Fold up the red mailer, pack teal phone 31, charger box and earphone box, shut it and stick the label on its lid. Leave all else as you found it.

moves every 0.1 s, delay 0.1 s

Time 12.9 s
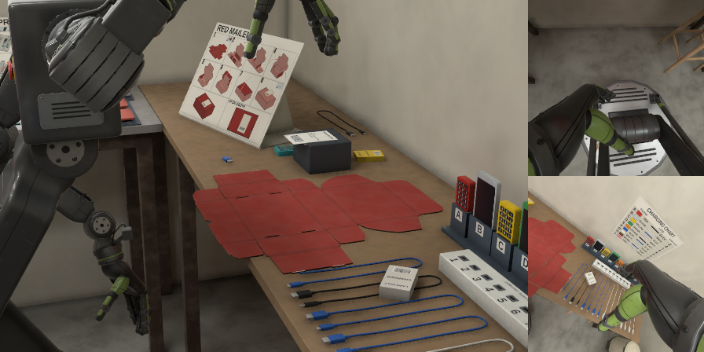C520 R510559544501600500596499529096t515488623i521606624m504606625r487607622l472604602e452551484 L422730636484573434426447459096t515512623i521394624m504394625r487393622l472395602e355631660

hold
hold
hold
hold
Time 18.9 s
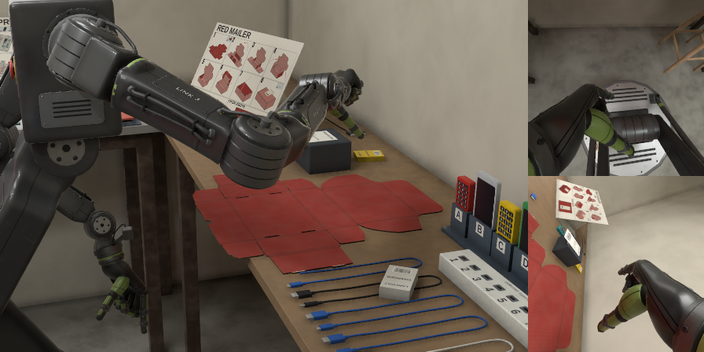C520 R545614641555571545486455588072t515488623i515605624m506543575r490540567l479539560e498594527 L422730636484573434426446459071t515512623i515396624m506457575r490460566l479461560e355631659

R478522493484500520500
R477518492485499518500
R477515491486499516500e504498507
R478512491487499515500e503500507
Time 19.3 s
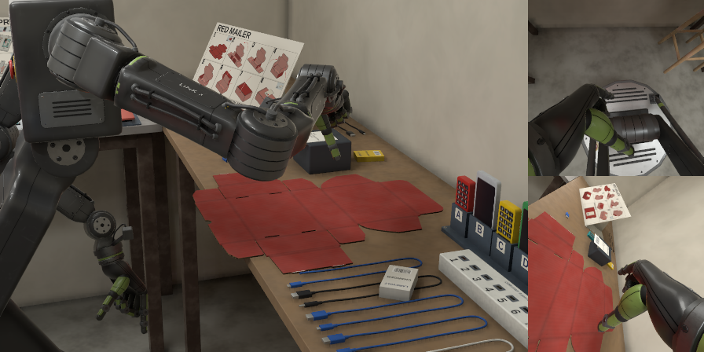C520 R535625637529592526496474597072t515488623i515605624m506543575r490540567l479539560e500592530 L422730636484573434426446459071t515512623i515396624m506457575r490460566l479461560e355631659

R479509491488498513500e503499507
R482505492490498511500
R485504493491498510500
R487503493493498508500
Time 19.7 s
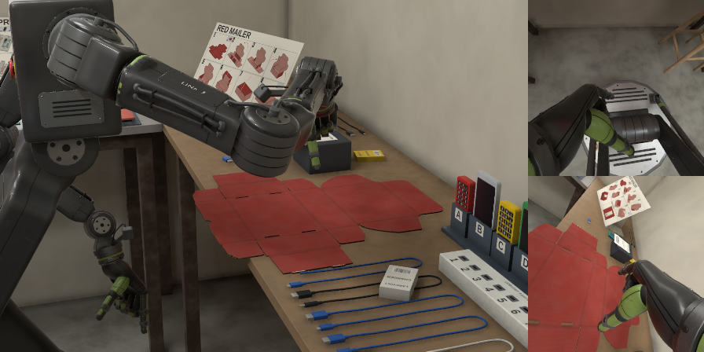C520 R525630633510599509498491600072t515488623i515605624m506543575r490540567l479539560e501592533 L422730636484573434426446459071t515512623i515396624m506457575r490460566l479461560e355631659

R489502495494499506500
R492501496496499504500
R495500498498499502500
hold
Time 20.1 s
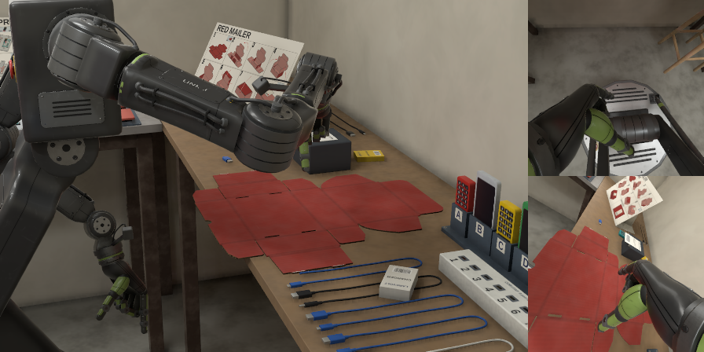C520 R520631630501600501496499600072t515488623i515605624m506543575r490540567l479539560e502591534 L422730636484573434426446459071t515512623i515396624m506457575r490460566l479461560e355631659

hold
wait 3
R499498501
hold
hold
